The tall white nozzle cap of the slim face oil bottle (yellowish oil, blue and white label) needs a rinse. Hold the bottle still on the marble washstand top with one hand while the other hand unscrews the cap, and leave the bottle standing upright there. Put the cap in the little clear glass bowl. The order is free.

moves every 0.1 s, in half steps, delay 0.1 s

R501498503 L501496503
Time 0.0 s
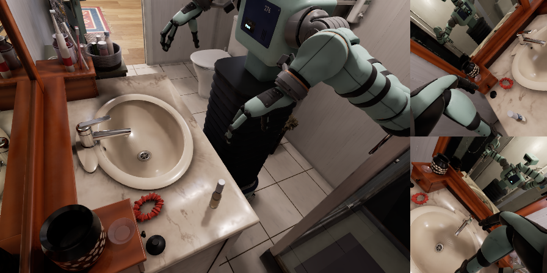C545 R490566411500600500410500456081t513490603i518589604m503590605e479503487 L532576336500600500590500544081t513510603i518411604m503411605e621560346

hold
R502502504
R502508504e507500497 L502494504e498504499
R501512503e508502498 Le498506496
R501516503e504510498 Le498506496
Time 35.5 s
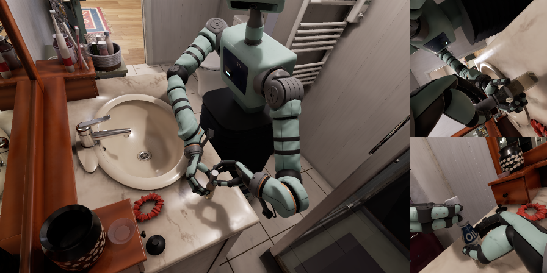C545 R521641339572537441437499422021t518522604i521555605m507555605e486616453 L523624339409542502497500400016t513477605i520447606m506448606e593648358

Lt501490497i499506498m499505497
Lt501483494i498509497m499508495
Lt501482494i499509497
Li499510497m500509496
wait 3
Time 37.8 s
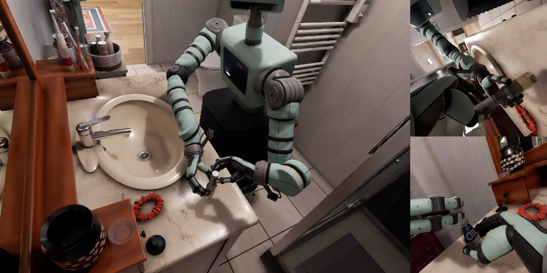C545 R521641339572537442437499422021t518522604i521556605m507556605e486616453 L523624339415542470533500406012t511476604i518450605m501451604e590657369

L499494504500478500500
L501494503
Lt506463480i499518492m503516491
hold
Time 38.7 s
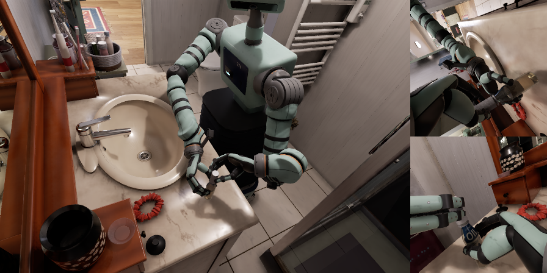C545 R521641339572537442438499422021t518522604i521556605m507556605e486616453 L523624339422542453552500414012t512476604i517450605m503451605e585661376

L498494506500482500500
Lt505463480m502516491
Lm504517490
R502508501
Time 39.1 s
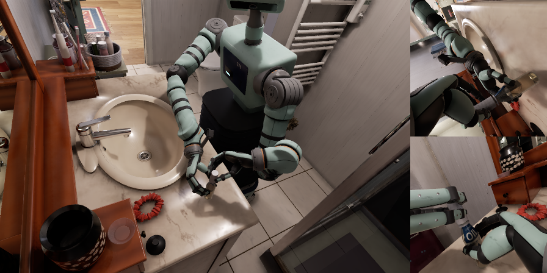C545 R521641339572537441437499422021t518522604i521556605m507556605e486616453 L522624339430542443563500422012t512475604i517450605m502451605e582663380

L503494502t504464481m498514493
L503496502
Lt502471488i500514495m498511495
R499508502 Lt500490497i500505498m499504498
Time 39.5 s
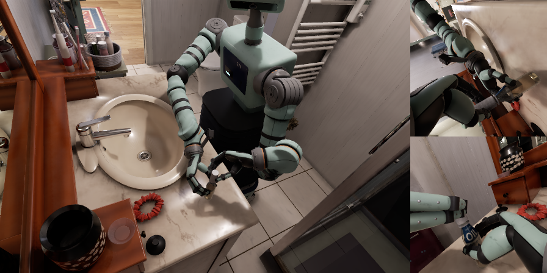C545 R521642339572537441437499422021t518522604i521555605m507556605e486616453 L522624339429542443563500422013t513475604i519449605m507450606e582663380

Lt500501500i499500500m500500499
Lt500502500i498499500m500500499
Lt500502500i499499500m500499500
Lt500502499i499498499m500499499
Lt500504499i500495499m501494499
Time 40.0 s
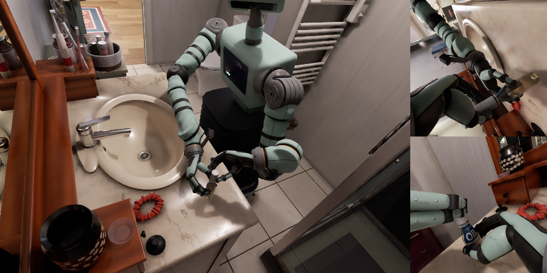C545 R521642339572537441437499422021t518522604i521555605m507556605e486616453 L522624339429542443563500422018t513478604i517447606m507448606e582663380

Lt500508500i501489500m500489499
R502508501 Lt500509501i502488501m500488500
Li502492500
Lt500503500m499496500
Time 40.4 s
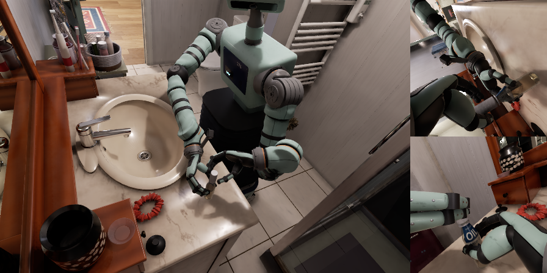C545 R521642339572537441437499422021t519522604i521555605m507556605e486616453 L523624339429542443563500422037t513486604i519436606m507436605e582663380

hold
L500496500501500498500
L498494499513500484500
L498492499524500471500
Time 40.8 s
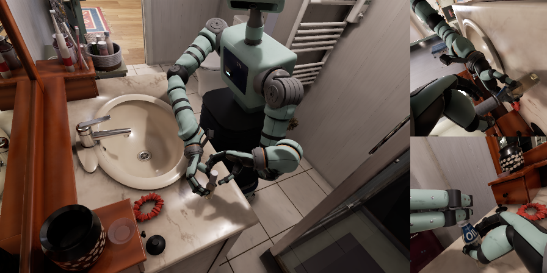C545 R521642339572537441437499422021t519522604i521555605m507556605e486616453 L522624339430545444563500422040t513487604i519435605m506434605e585661376

L498490496532502459500e560426395
L496488495536504452500e553402387
L496486495541504448500e544380390
R501508503 L494486494545504443500e529370402
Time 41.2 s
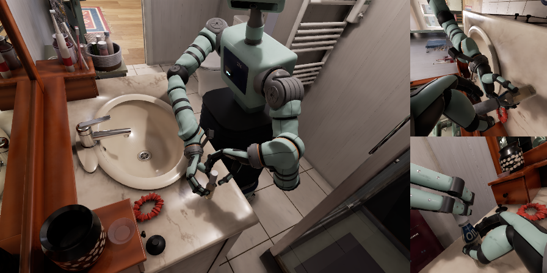C545 R521642339572537441437499422021t519522604i521555605m507556605e486616453 L522623339447573457562500422040t513487604i519435605m506434605e595647358

L493488493544504445500
Rt498536482i496483494 L494490494540504450500t500497500i501502500m500503500
L496492495534502455500t500494500i500502500
L496492495526502464500t500498500m500502500
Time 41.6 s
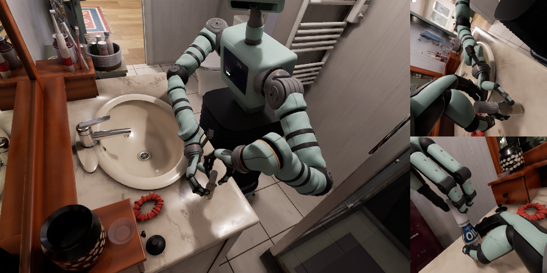C545 R521642339572537441437499422021t519522604i521556605m507556605e486616453 L522622339483598487560500420040t513487604i520435605m506435605e598619340

L497494498515502481500t501493499i500503500m500503499
Lt500501500i500501500m499500500
hold
L502498501m500499501
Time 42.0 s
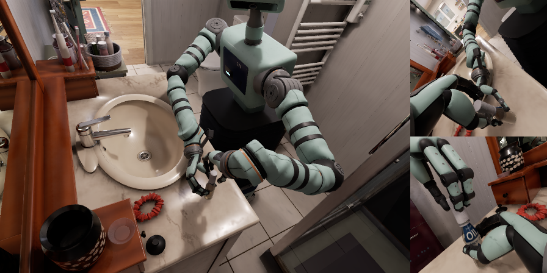C545 R521642339572537441437499422021t519523604i520556605m507556605e486616453 L522621338500600500559500419031t513481604i520438605m506438605e596608336

L500498500t500499500i500502500m500502500
L496498499t500497500i500501500m500501500
L494500498t501491499i500503500m500504499
Lt500497500i500503500m500504500
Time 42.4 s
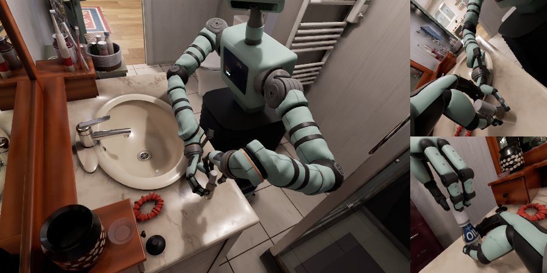C545 R521642339572537441437499422021t519523604i520556605m507556605e486616453 L521621338500600500559500419031t513482604i520439605m505438605e595609336

L500498500t500497500i500504500m500505500
Lt499498500i500504500m500504500
Lt500498500i500504500m500505500
Lt500497500i500504500m500504500
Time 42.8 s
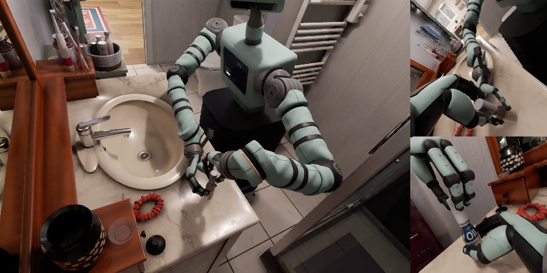C545 R521642339572537441437499422021t519523604i520556605m507556605e486616453 L521622338499600500559500419022t513477604i520443605m505444605e595609336

Li500504500m500504500
Lt500497500i500504500m500505500
Lt500497500i500504500
Lt500501500i500501500m501500500
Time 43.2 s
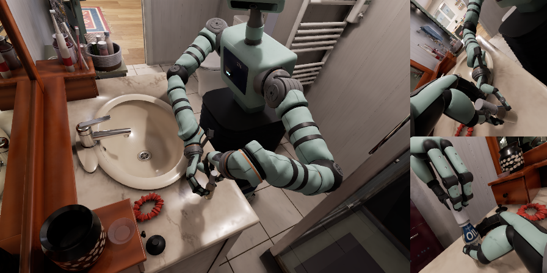C545 R521642339572537441437499422021t519523604i520556605m507556605e486616453 L521622338499600500559500419016t513475604i520447605m505447605e595609336

Lt500493498i500503499m500503498
Lt501485496i499506498m500506497
L500498500500496500500t502481493i499508497m499509496
L500498500500484500500i498508497e502514504
L500498500500470500500t502482494i498510497m499510496
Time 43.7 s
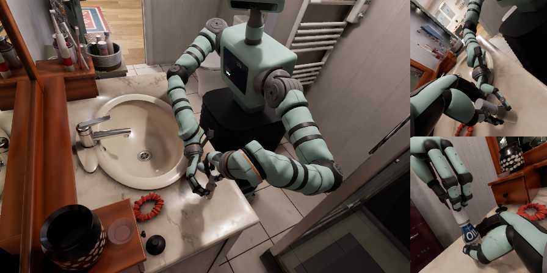C545 R521642339572537441437499422021t519523604i520556605m507556605e486616453 L521622338500600500561500421012t513473604i520448605m505448605e596610336

L502498501500462500500
L502498501500460500500
L499498502500474500500
hold
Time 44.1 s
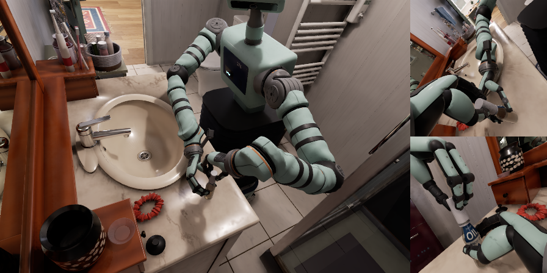C545 R521642339572537441437499422021t519523604i520556605m507556605e486616453 L521622338499600500579500439012t513473604i520448605m505449605e599612338

L500498500
hold
L502498501500496500500
L502498501500472500500
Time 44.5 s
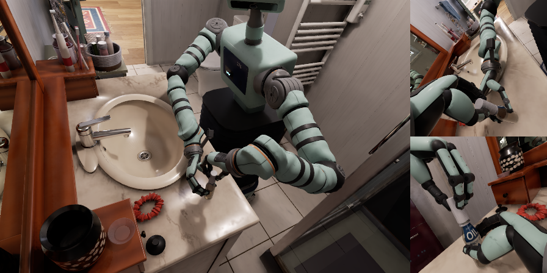C545 R521642339572537441437499422021t518523604i520556605m507556605e486616453 L521622338499600500582500442012t513473604i520448605m505449605e600612338

L502498501500446500500e524514511
L503498502500428500500
L503498502501414498500e534498513
L502498501501406498500
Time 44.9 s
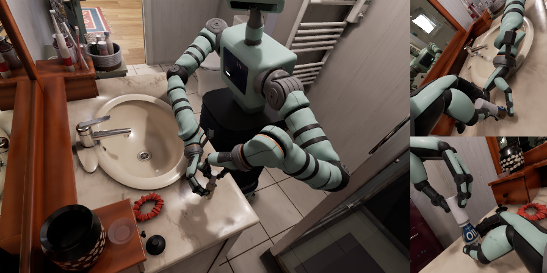C545 R521642339572537441437498422021t518523604i520556605m507556605e486616453 L522621338500600500600500492012t513473604i520448605m505449605e607613341

L501498503500402500500e526456500
L502498504498400499500
L502498504500398500500
L501498503499398502500e476370486
